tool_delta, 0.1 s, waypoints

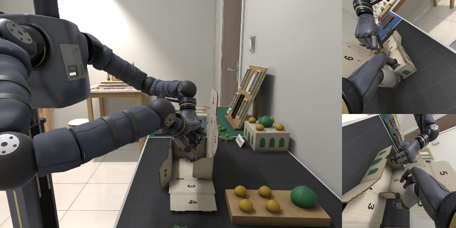R 69 300 693, 49 87 9, 14 -17 98, 21, tips 16 22 107, 17 72 108, 7 44 74, -10 40 66, -21 39 59. L 43 335 840, 3 100 -3, 7 3 100, 3, tips 15 -38 123, 23 -57 123, 7 -56 122, -10 -44 55, -22 -41 51. Base. Camera 378, 0 24 97, 100 2 0

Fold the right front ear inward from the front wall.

R499488483499509517501t501499500i500500500m500500499r500500500l500500500 L502502515500504499497t505466481i498512495m498512494r500500501l501500500 B500500501
